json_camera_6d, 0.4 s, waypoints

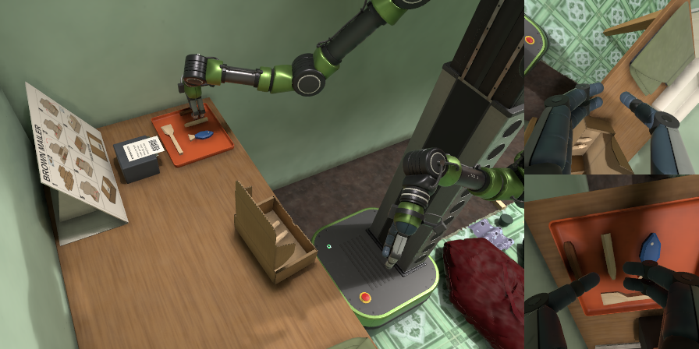R -241 -223 1439, -4 66 75, 43 69 -59, 28, tips 0 -24 130, 12 22 131, -12 22 130. L 307 199 960, -20 88 43, -32 35 -88, 23, tips 0 21 146, 12 -20 147, -12 -20 147. Base. Camera 1019, 5 -65 -76
{"right": {"position": [-0.241, -0.223, 1.439], "rotation": [0.904, -0.294, 0.310, 0.426, 0.690, -0.585], "gripper": 0.028, "thumb": [0.000, -0.024, 0.130], "index": [0.012, 0.022, 0.131], "middle": [-0.012, 0.022, 0.130]}, "left": {"position": [0.307, 0.199, 0.960], "rotation": [0.924, 0.317, -0.213, -0.323, 0.350, -0.880], "gripper": 0.023, "thumb": [0.000, 0.021, 0.146], "index": [0.012, -0.020, 0.147], "middle": [-0.012, -0.020, 0.147]}, "base": [0.000, 0.000, 0.000]}

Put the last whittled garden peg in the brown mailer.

{"right": {"position": [-0.244, -0.189, 1.489], "rotation": [0.905, -0.294, 0.307, 0.422, 0.700, -0.576], "gripper": 0.029, "thumb": [0.000, -0.024, 0.130], "index": [0.012, 0.022, 0.131], "middle": [-0.012, 0.022, 0.130]}, "left": {"position": [0.308, 0.199, 0.960], "rotation": [0.924, 0.317, -0.213, -0.323, 0.350, -0.880], "gripper": 0.023, "thumb": [0.000, 0.020, 0.146], "index": [0.012, -0.020, 0.147], "middle": [-0.012, -0.020, 0.147]}, "base": [0.000, 0.000, 0.000]}
